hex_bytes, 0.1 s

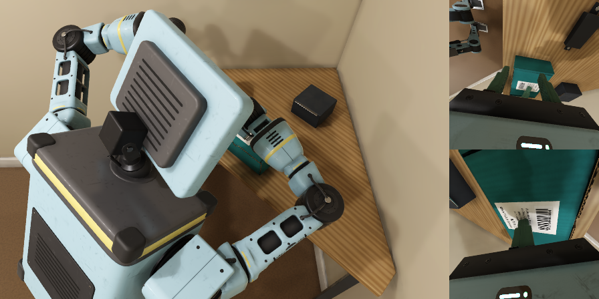R 81 855 665, 10 88 47, -64 42 -64, 0. L -98 773 753, 29 94 -19, 70 -8 71, 60. Base. Camera 945, -1 83 55, 100 1 0

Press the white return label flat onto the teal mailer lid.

7EE7B87BB800800800FFF7FE80480380080080074C800800800
